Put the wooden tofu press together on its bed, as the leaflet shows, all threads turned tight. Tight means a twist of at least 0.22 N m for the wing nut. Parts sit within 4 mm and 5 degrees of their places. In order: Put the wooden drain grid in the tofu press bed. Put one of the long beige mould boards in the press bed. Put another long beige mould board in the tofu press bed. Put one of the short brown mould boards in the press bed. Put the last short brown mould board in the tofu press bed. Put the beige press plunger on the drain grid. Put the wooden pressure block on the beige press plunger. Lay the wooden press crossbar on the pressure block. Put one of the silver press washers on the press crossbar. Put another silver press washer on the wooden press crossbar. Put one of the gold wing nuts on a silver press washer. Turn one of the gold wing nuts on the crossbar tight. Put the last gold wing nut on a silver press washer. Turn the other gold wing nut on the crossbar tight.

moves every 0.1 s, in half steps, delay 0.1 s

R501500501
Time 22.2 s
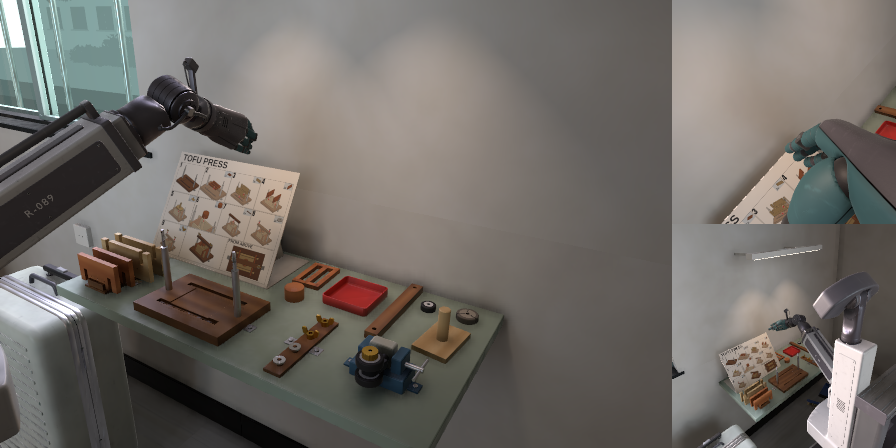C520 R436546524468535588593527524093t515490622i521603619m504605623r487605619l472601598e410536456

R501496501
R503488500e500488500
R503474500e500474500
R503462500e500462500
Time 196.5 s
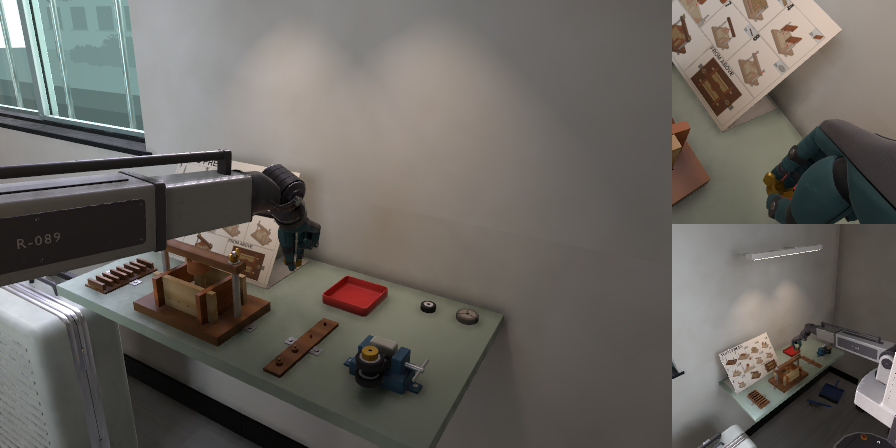C520 R471606493500600500516500599008t515535622i524560622m507558622r492528565l483531557e456554444

R414426549500478503500
R407436545500476503500
R400448538501476501500
R390460530501474501500
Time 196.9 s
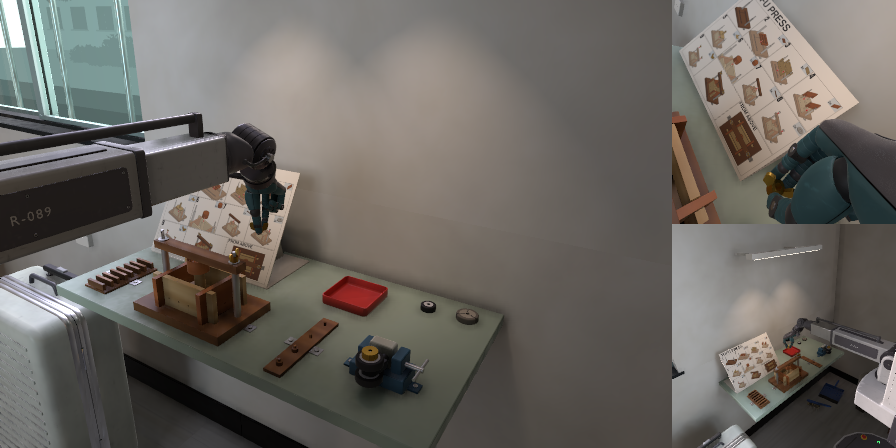C520 R451592502500600500499500600008t514535621i524560622m507558622r492528564l483531556e443542452

R384474523501474501500
R382488516501474501500
R380496510499474501500
R381500509499474501500
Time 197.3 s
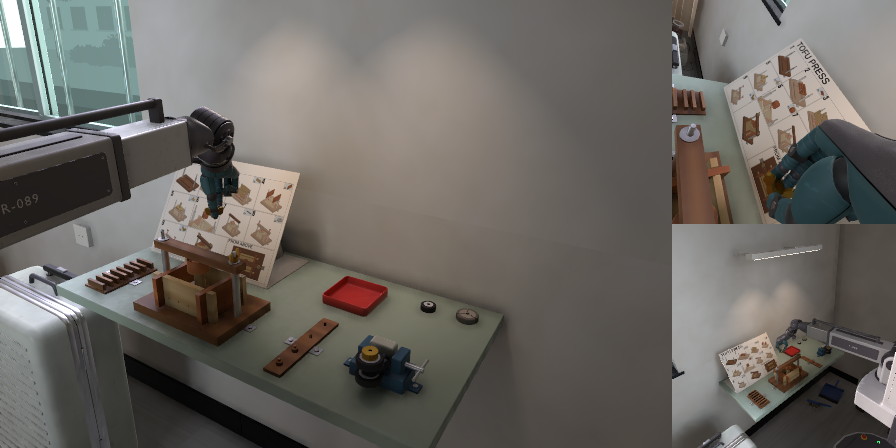C520 R424588506500600500479500598008t514535621i524560622m507558622r492528564l483531556e425539456

R382504508501476501500
R408516505501480501500
R450530503500488503500
R482532501
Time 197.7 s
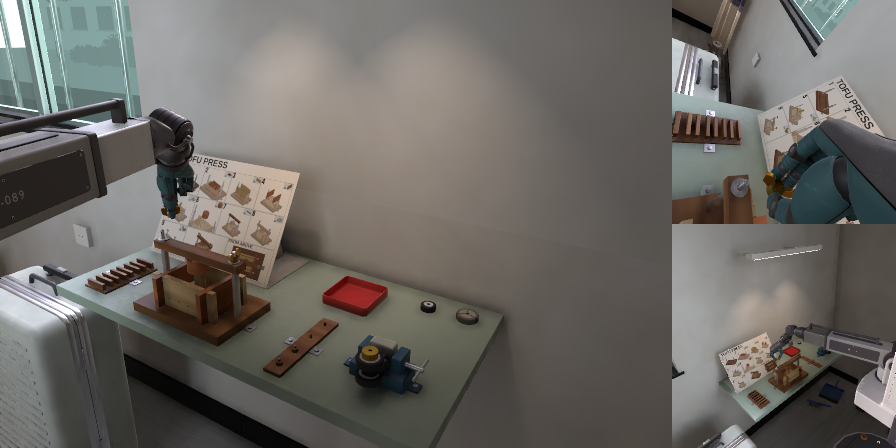C520 R404592508500600500465500594008t514535621i524560622m507558622r492528564l483531556e412542459

R496520501t502508498i499494499
R500508500t502506498i499495499m499498499
hold
Rl500500501
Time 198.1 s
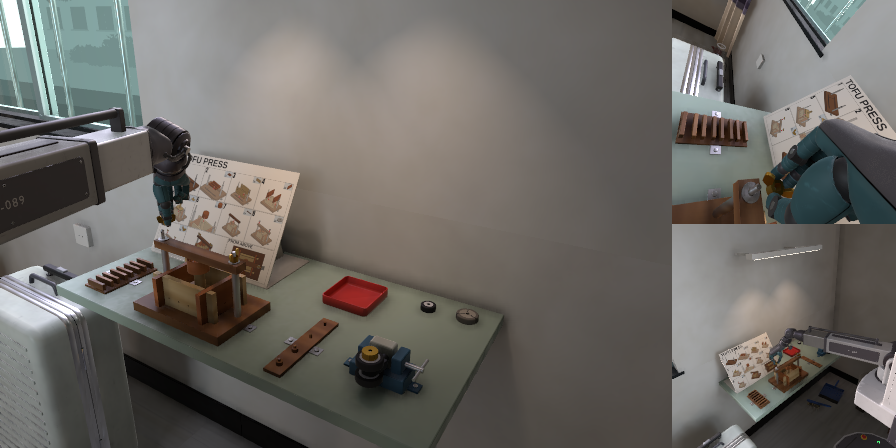C520 R403594508499600500465499594009t515534622i524559622m506558622r492528564l483531556e411544459

Rt501507498
R503500500
hold
R503500500
R504500499
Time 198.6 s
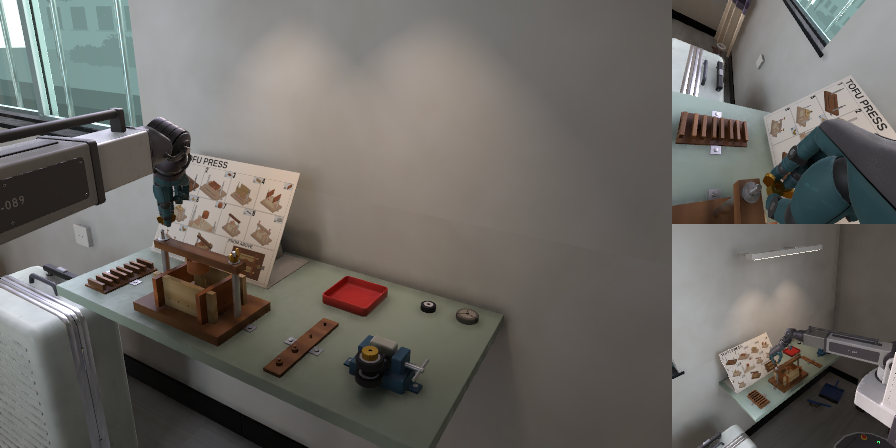C520 R403595508499600500465499594009t515534622i524559622m506558622r492528564l483531557e411545459

Rt501509497i499495498m500497499
hold
Rt501510497i499494498
hold
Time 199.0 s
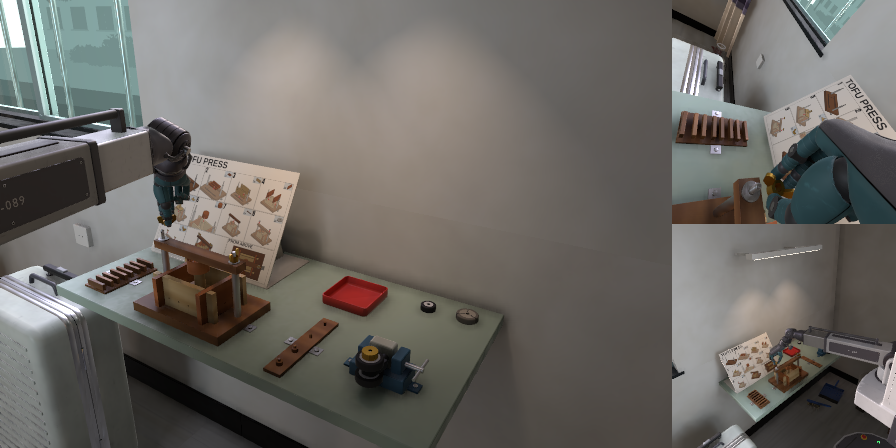C520 R403595508499600500465499594009t515535622i524559622m506557622r492528564l483531557e411545459

Rt502508498i499495499
R496504499
R490508496
R489508494
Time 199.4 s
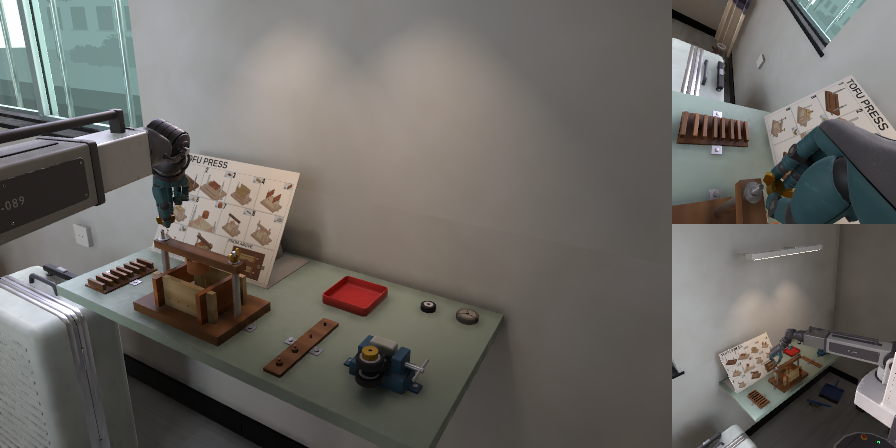C520 R402596507499600500465500594009t515535622i524560622m506557622r492528564l483531557e410545458

R490506496
R496504499
hold
hold
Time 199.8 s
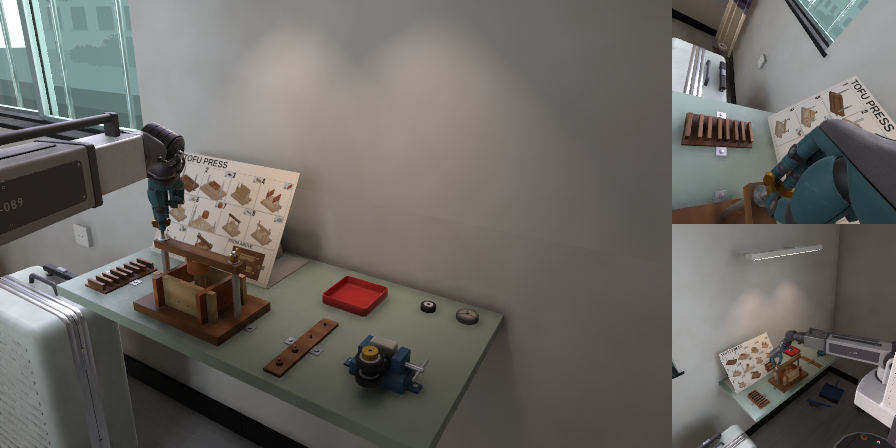C520 R400597507499600500465500594009t515535622i524560622m506557622r492528564l483531557e408546457

R503500500
R503502500
R503504500
R503506500
R501506499t500507497i498493498m500498499
R501504499
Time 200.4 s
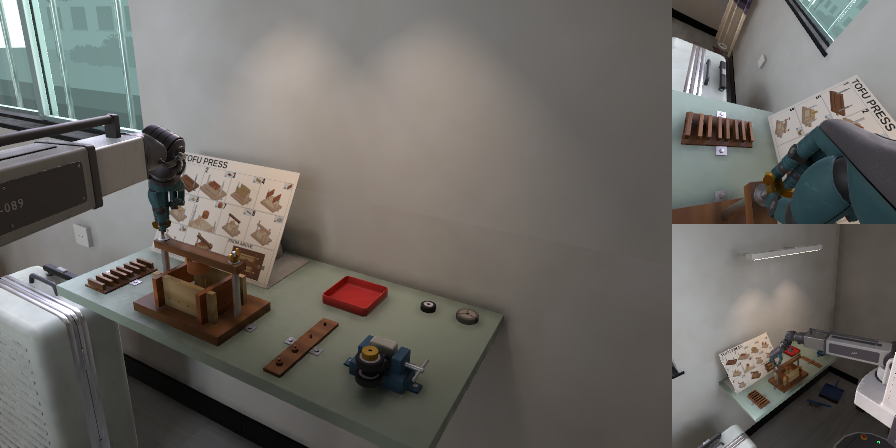C520 R400598507499600500465499594009t515535622i524560622m506557622r492528564l483531557e409547457

R501502501
R503502500
hold
hold
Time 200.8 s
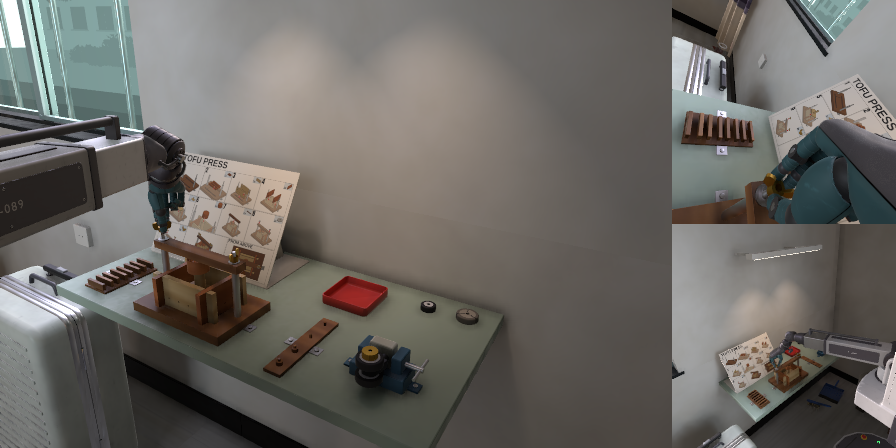C520 R400598507499600500465499594009t514534622i523559622m506557622r492528564l483531557e409548457

R503506500
R503514500
R503516500
R503514500
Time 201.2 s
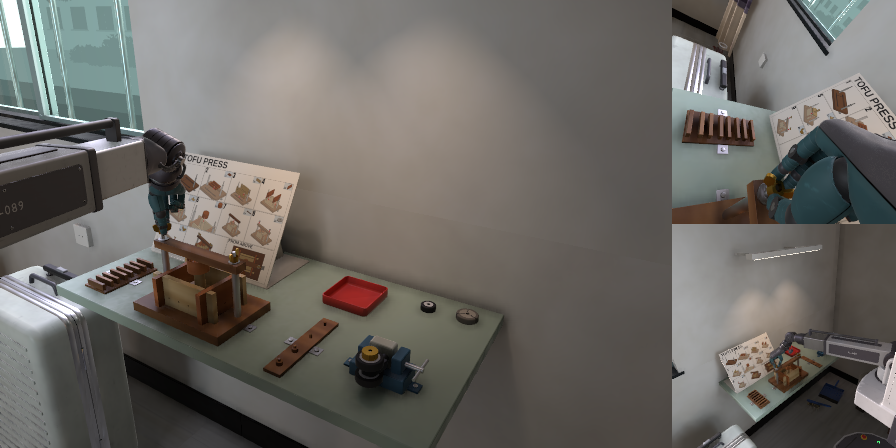C520 R400600507499600500465500594009t514534622i523559622m506557622r492528564l483531557e409550458

R503508500
hold
Rt502508498m500497499
Rt502509498i499492498
R503502500499502499500t503510497m500496499
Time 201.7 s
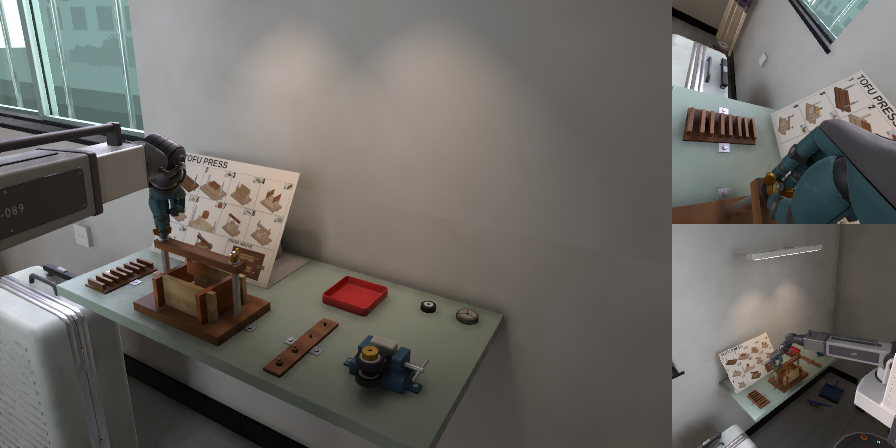C520 R400602507499600500465499594008t514535622i523560622m506557622r492528564l483531557e409551458

R503502500499518499500
R501502499500538500500
R501502499500562500500i498492498
R501502499500580500500
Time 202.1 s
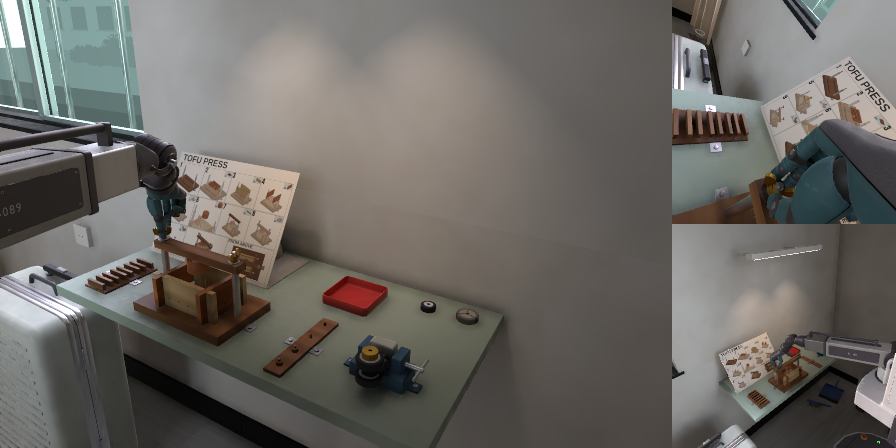C520 R400602507500600500492500600008t514535622i524559622m506557622r492528564l483531557e402550455

R501502499500586500500
R501502499500588500500
R501502499499590499500
R501502499499590499500
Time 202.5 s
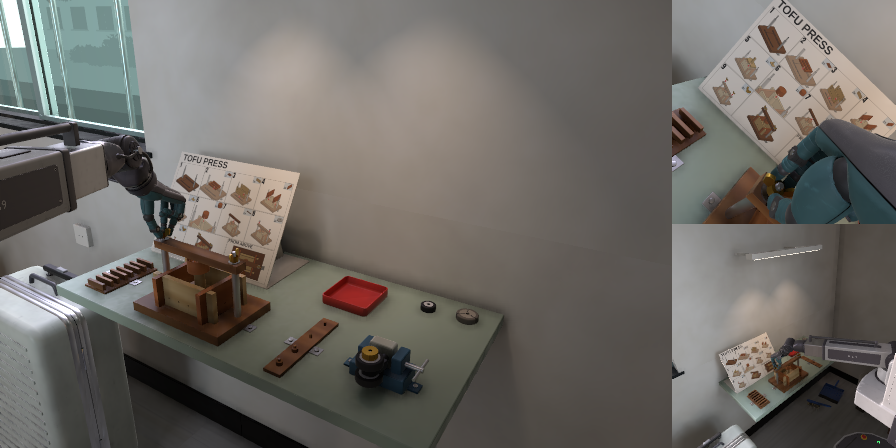C520 R400602507499600500554501584008t514535622i524559622m506557622r492528564l483531557e388550456

R500502500499590499500
R500500500499590499500
R500500500499588499500
R500502500499586499500
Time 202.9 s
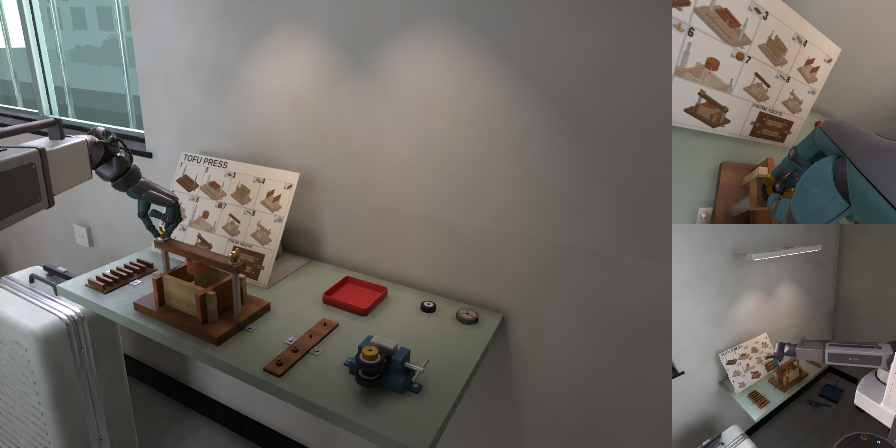C520 R400602507499600500595501532008t514535622i523559622m506557622r492528564l483531557e377550469

R500500500499570499500
R501500501499552499500
R501500501499528499500
hold
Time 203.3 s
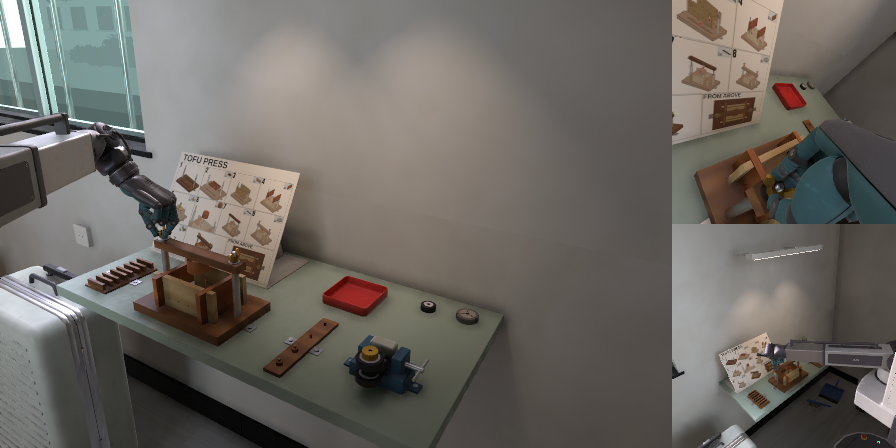C520 R399602507500600500600500493008t513535622i523558622m506557622r492528564l483531557e374551480

Rt505511497
hold
Rt504508498i499495499
Rt501503499i500498499m500499499r500500499
Rt499500500i500501500m500501500r500500501
Rt500499500r499500500
Ri500501500m500501500r500500499
Rt500499500m500501500r500500499
Rt500497500i500503501m500503500
Rt501494500i500508501m500509500r500500503l500500502
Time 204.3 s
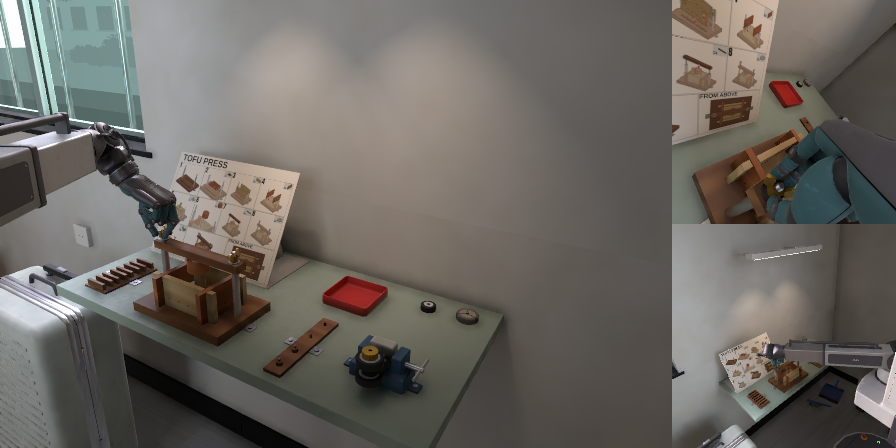C520 R399602507500600500600500493013t513532622i524561623m506560623r492528565l483531557e373551480

Rt501491500i499512500m500514500l500500505
Rt502489500i500512500m500513500r499502509l500501510
Ri500508500l500501506
Rr499501504l500501504
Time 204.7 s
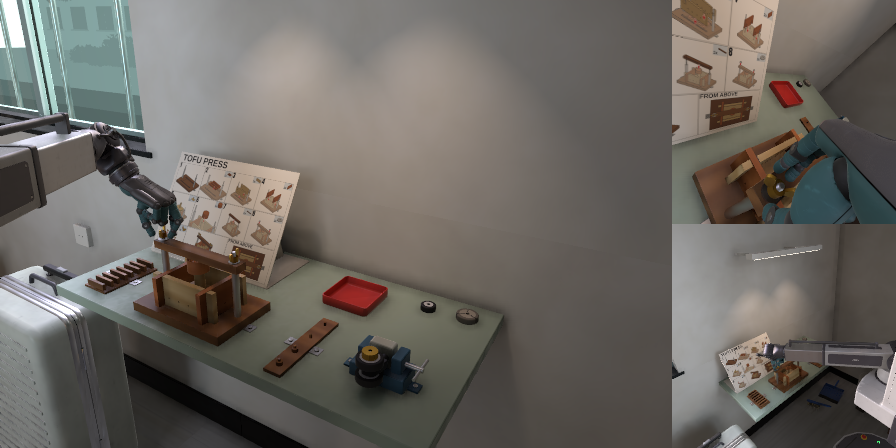C520 R399602507500600500600500493037t515522622i524574624m506574623r492530573l483531564e373551480

Ri500501499r500501503l500501502
Rr500501503l500501502
Rl500501502
Rr500501503l500501505
hold
